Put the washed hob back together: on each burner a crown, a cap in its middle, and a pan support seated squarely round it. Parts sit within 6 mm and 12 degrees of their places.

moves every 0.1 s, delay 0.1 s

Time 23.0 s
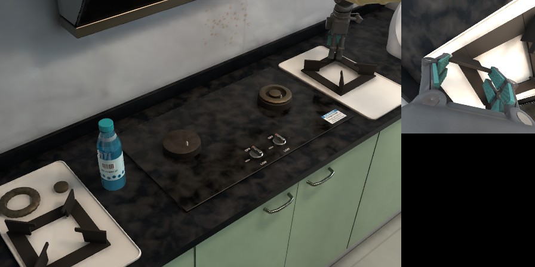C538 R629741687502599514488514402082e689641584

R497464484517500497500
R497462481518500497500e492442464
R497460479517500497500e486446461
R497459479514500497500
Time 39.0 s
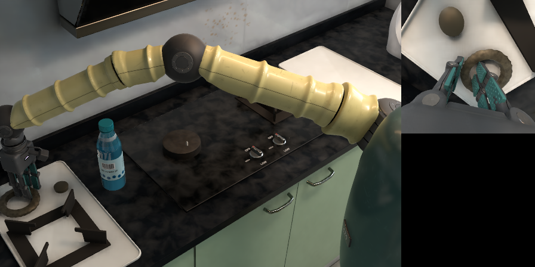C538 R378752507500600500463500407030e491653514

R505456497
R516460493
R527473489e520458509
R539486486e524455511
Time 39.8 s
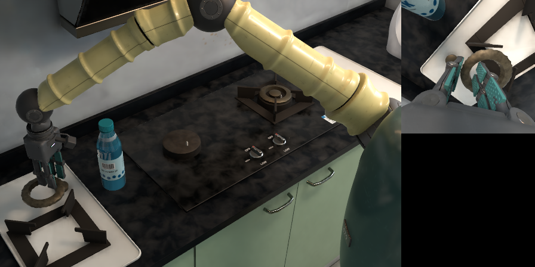C538 R406736497499600501464500407030e509618518

R552499480e525467499
R552498481e525469498
R551498483e525471498
R552498488e525473499
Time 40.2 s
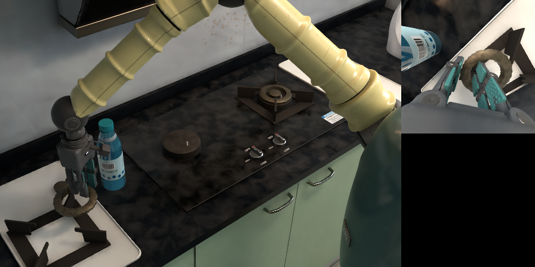C538 R429736489499600501464500407030e520604517

R553498495e527474502
R552497504e528476508
R550497513e529478513
R547498522e529482518
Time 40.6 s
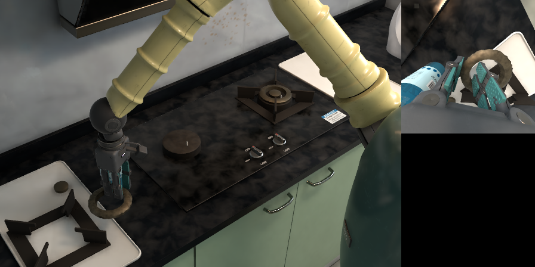C538 R451735491499600500463500407030e533593519

R543499530e528486523
R535500538e526490527
R528500544e523494530
R521500548e521498533
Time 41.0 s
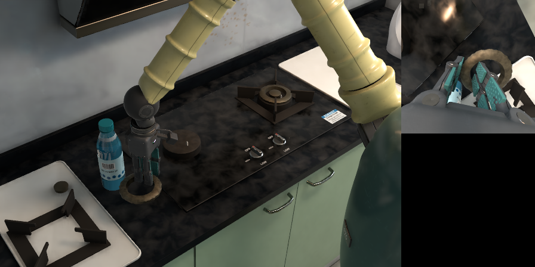C538 R467736507500600500464500407030e544588530

R516500551e520501534
R513499553e520503534
R513500554e521504533
R513499554e522505532
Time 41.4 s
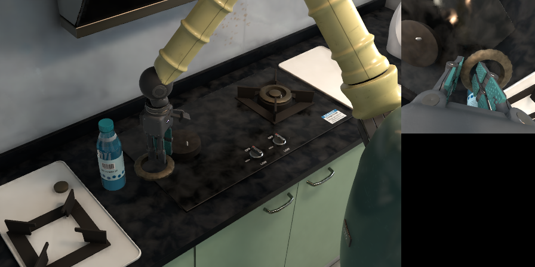C538 R473736530500600500464500407030e553589545

R513500552e521506530
R511504546e516508526
R508509538e509509521
R504511524e501508513
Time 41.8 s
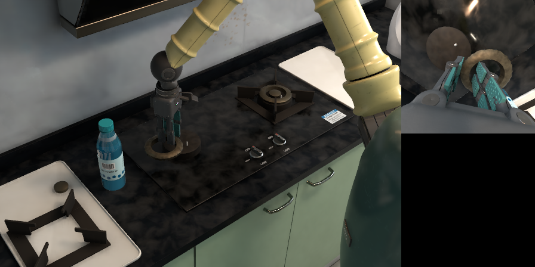C538 R478738550500600500463500407030e560592557

R502510511
R501505503
hold
hold
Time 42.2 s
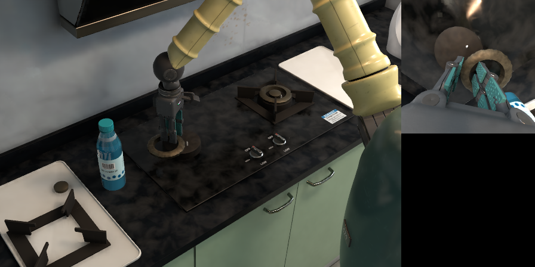C538 R478741553500600500463501407030e559594559

R500499499
hold
hold
hold
R500498499
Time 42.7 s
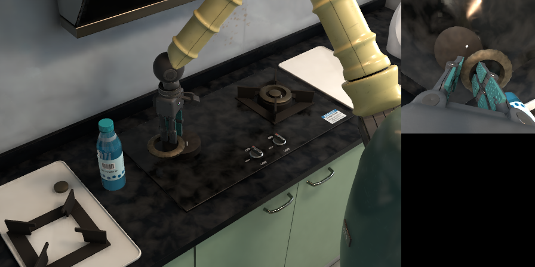C538 R478741553500600500463500407030e558594559

hold
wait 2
R504499504
R508499510
R515499518
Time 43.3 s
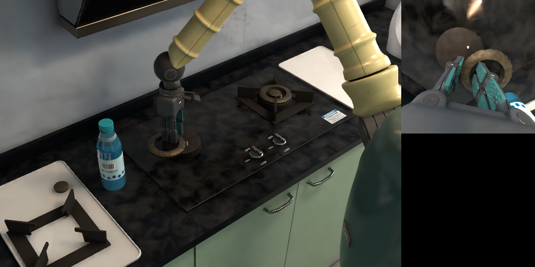C538 R480741555500600500463500407030e560594560

R520500525
R520502526
R518504523
R511508514e507506511
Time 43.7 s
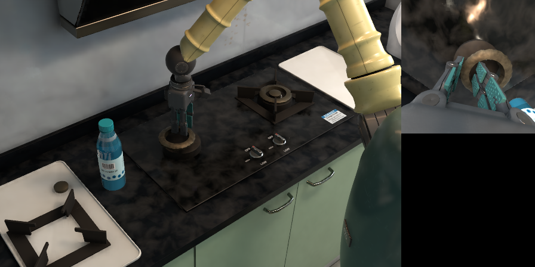C538 R488743566500600500463500407030e567594566

R506512506
R502511501
R500507499
R500502499
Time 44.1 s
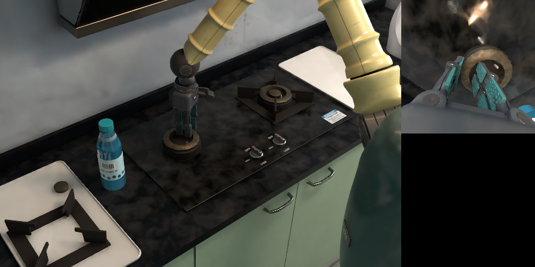C538 R489747568500600500464500407030e565597567

hold
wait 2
R500499500
hold
hold
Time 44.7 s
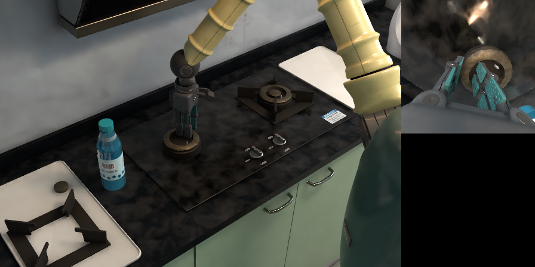C538 R489747568500600500463500407030e565597567

R500499499
R500500499500500500512
hold
hold
hold
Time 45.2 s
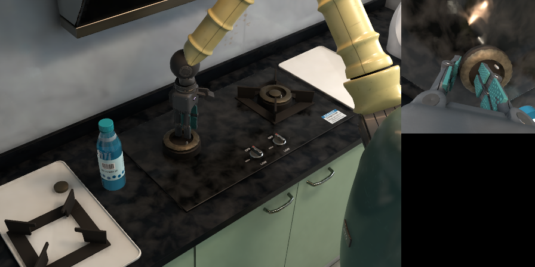C538 R489748568500600500463500407042e565597567

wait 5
R501499500
hold
hold
hold
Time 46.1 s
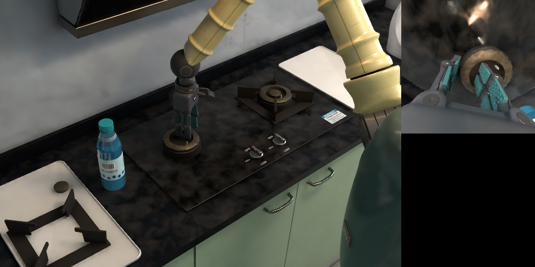C538 R489747568500600500463500407042e566597567

R499493499500500501515
R498485497
R495475488499502499500
R491470478499503497500
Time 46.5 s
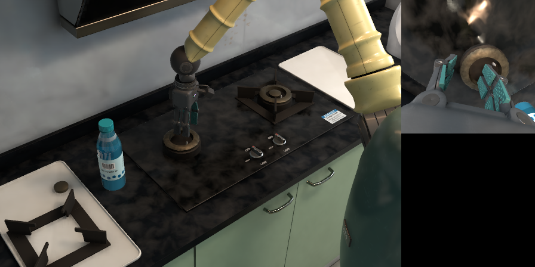C538 R488741566500600500462500407057e568594566

R484472466499505496500e495489482
R480476457498506496500
R478479454497507495500
R478479454497507495500
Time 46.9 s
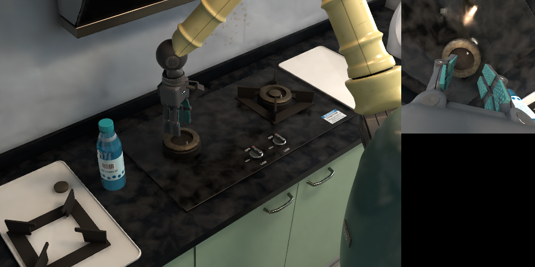C538 R481730549506600497455500411057e564589556

R478479453497507496500e482495478
R478478453497507496500e483497480
R478479453496507496500
R477479453496507496500
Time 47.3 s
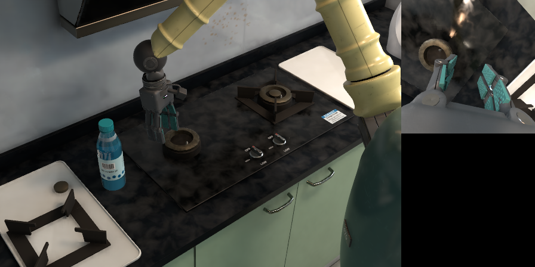C538 R472721528512599492445500416057e556587546

R477479453496507496500
R477479453496507496500e482501480
R472480457496507496500e479505482
R466481462496507496500e475508482
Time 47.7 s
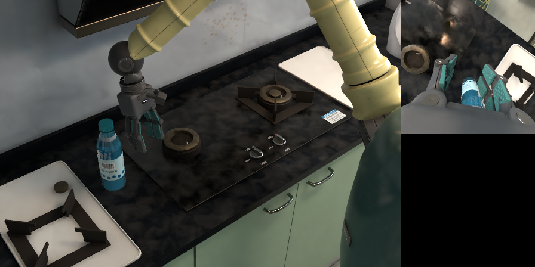C538 R461712508517597486437500422057e548587535

R460483467496507496500e472512483
R457484470496507497500e470515484
R455486474496507497500
R454488479496507497500
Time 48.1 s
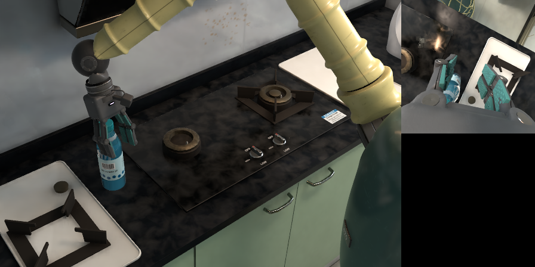C538 R444704494521595479429501429057e536593527

R452496490495507497500
R451504501495507497500
R452514512495507497500
R456522518496507498500
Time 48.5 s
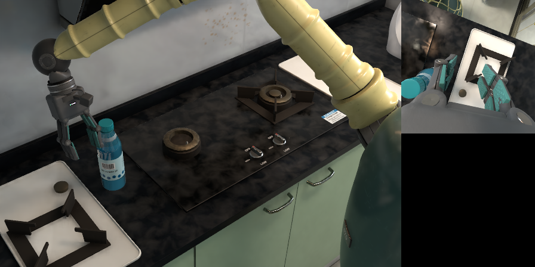C538 R423705493524592471423500437057e520607523

R464532522496508498500
R471539524496508498500e473544516
R476545526496507498500
R477546525495507498500
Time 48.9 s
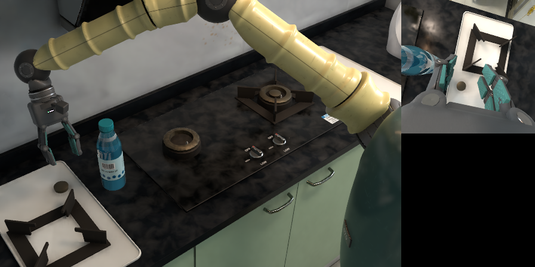C538 R409721502525589463416501445057e507626528

R480546522496507499500
R484544518497505499500
R491533511498503500500
R496523506500502500500
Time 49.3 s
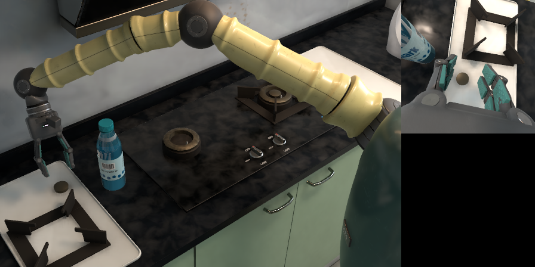C538 R402739509524586456413500451057e500643531

R500510503
hold
hold
hold
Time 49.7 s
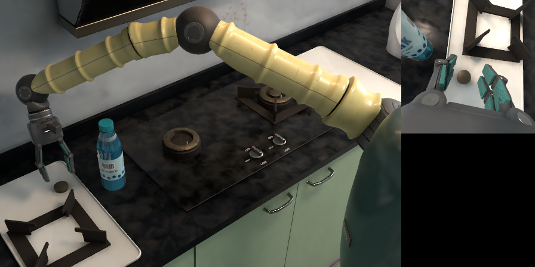C538 R402741510524587456412500452057e499645532

hold
hold
R500504500
R500510500
R500519500
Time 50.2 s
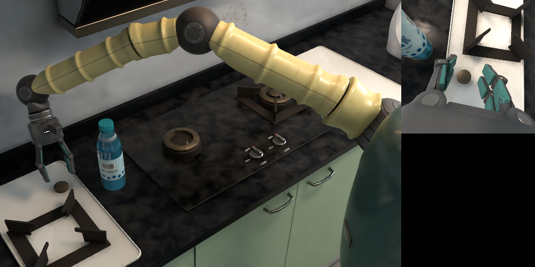C538 R402743510524587457412500452057e499646532

R500524500
R500521500
R500513500
R501506499
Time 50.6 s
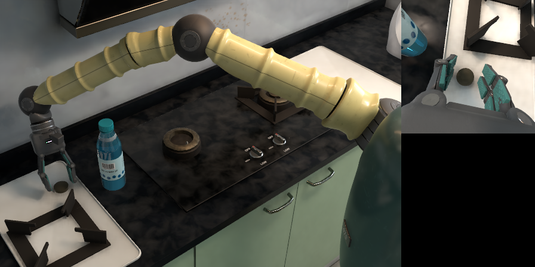C538 R401752510524587456412500452057e497651532

hold
hold
hold
R500499500500500500470
hold
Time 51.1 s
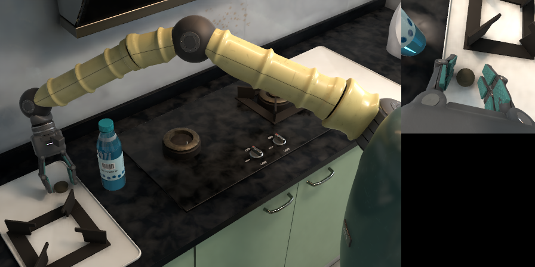C538 R402752510524587456412500452057e497651532

hold
hold
hold
hold
R500493499
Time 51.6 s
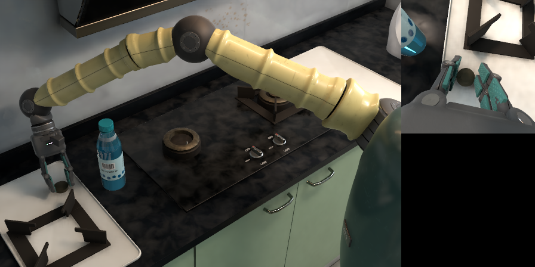C538 R401752510524587456412500452040e497651532

R500483499
R501469499
R504459497
R511456490
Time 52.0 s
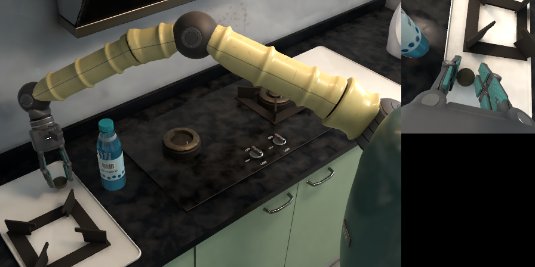C538 R402743510524587456412500452040e499643531

R518459483500499500500
R526465476500498500500e521461502
R531469471
R533471469499498499500
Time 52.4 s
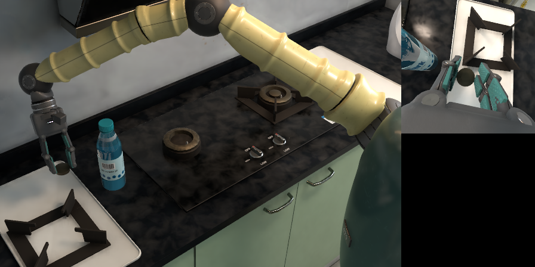C538 R411727502524587457413499451040e509626532

R534471469499497499500
R535472471
R536474475500498500500
R538480488500498499500
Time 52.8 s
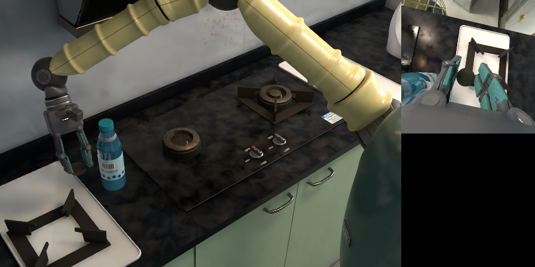C538 R426715489525587457414499449040e520609530

R541486502500498499500
R544492515500498499500
R546496524500497500500
R546500527e533486528
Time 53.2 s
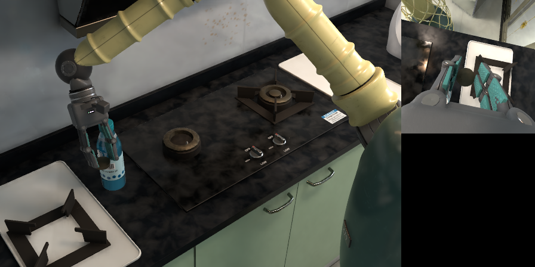C538 R444709492526587458416499446040e534599537

R545502529500498499500e532489528
R541507532500498499500e528493526
R536511536500498499500e524498525
R530516540501497499500e519503526
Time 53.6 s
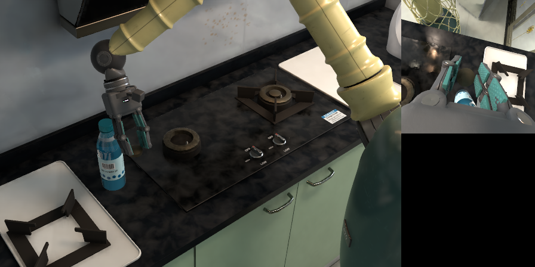C538 R463711505527587458417499444040e547595550

R524519544
R521521545500498499500
R521521545500498499500
R521521546501498500500
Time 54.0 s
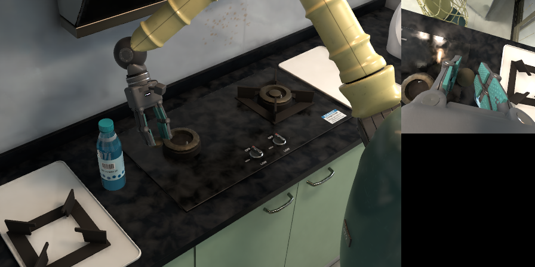C538 R473719524529586459419499442040e553599561

R521521546501498500500e513511524
R520521545501498500500e512513524
R520521544501497500500e511513522
R518522540
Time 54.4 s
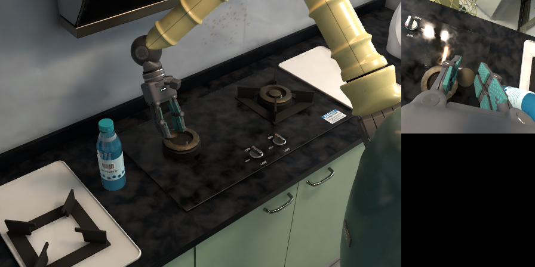C538 R481729544530587460420499440040e559604572

R515523533
R509520521501499500500
R504514510
R502507503
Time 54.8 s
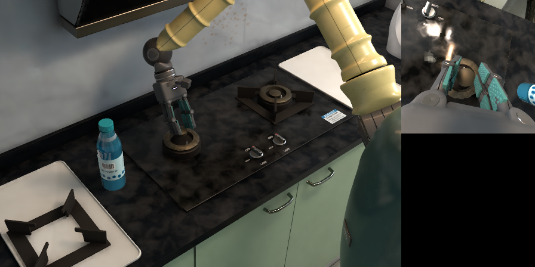C538 R487738556531587460422499438040e560609577

hold
hold
hold
R499503500
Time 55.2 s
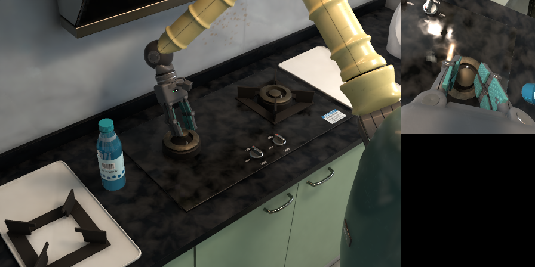C538 R487739557530587461422500438040e560609577

R499507500
R499511500
R499514500
R499511500500500500500
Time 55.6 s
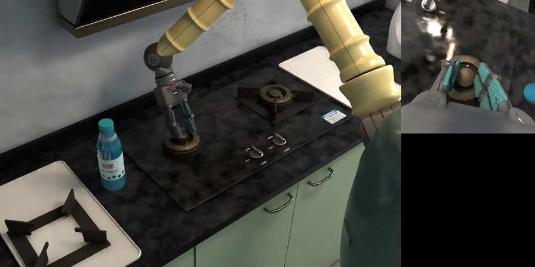C538 R486743557531587461422500438040e557611578

R500507500
hold
hold
R500501499500500500510
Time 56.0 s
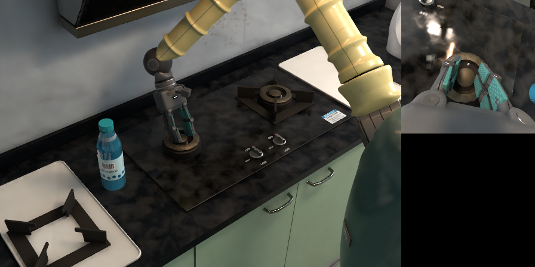C538 R486745557531587461422500438040e556612578

R500501499500500500505
hold
hold
hold
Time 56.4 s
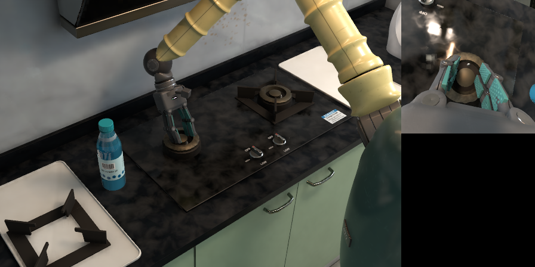C538 R486745557531587461422500438044e556612578

hold
hold
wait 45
R500492499e505498501
R500484497500499500500e508494499
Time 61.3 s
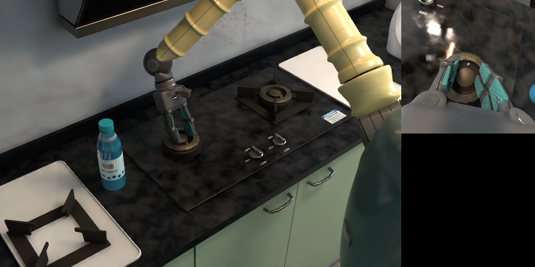C538 R486744557531587461422500438045e556612578

R497475488501498501500e506486491
R492471477503496502500e502480482
R486472465504493503500
R484476457504491504500
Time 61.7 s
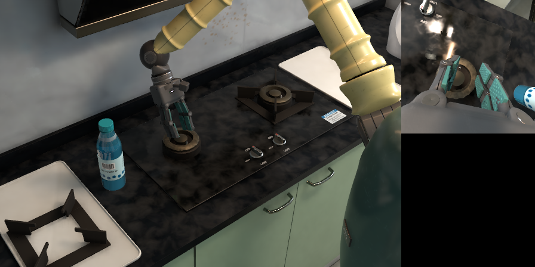C538 R483733548531589466426500433045e557604571

R482478453504491504500
R482479452505491504500e488481467
R483479452504491505500
R482479452504491505500
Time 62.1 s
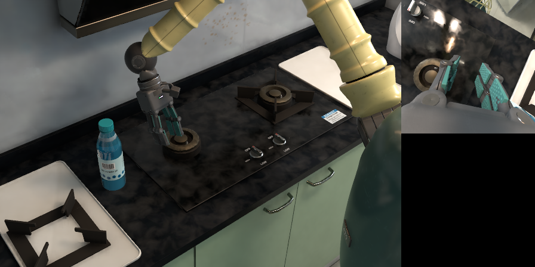C538 R476724527529593477436500423045e553596556

R480481453504490505500
R478485453503490505500e487490468
R474491454503491506500e483496471
R470497458503491506500e478500470
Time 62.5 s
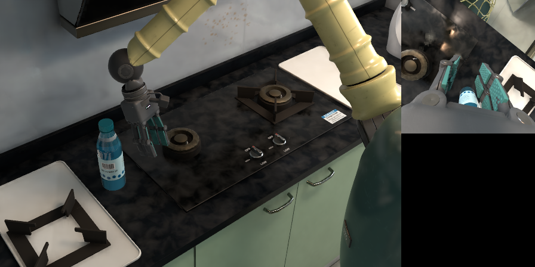C538 R466718506524596486448501415045e546591541

R463503462502491506500
R458507466502491506500
R455510474503491506500
R453512482502491507500
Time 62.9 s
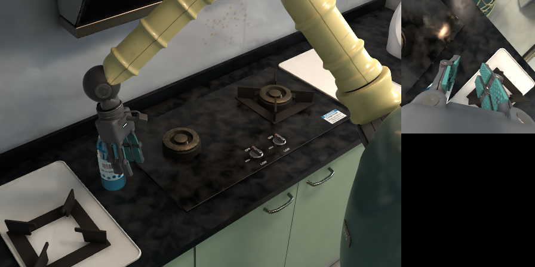C538 R449720491518598493461501408045e533595526

R450516490502491507500
R448519498502490507500e469527490
R448520502502490507500e470529495
R449520504502491508500
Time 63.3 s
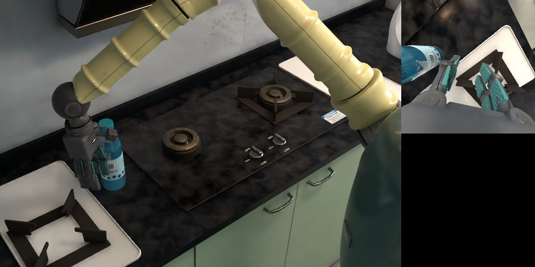C538 R427728488509600498475501403045e519606520

R452521503501492507500
R457521503501493506500
R470517504501495505500
R483512503500497504500
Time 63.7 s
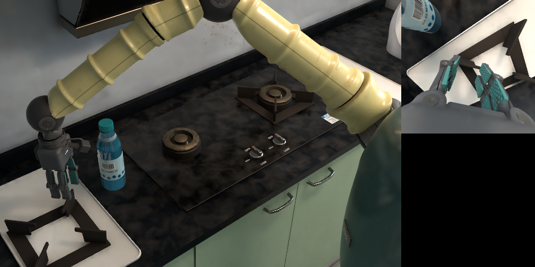C538 R409736488502600500485500401045e509618517

R494505502
hold
hold
hold
hold
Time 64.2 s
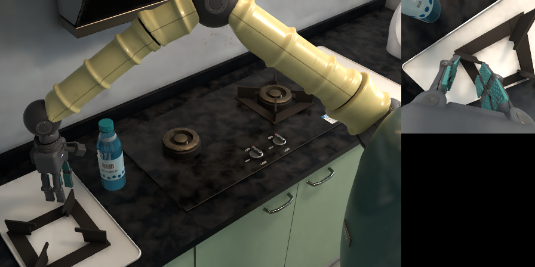C538 R408738489500600500486500401045e508619517

R500500501
hold
hold
hold
R500501500501500500540
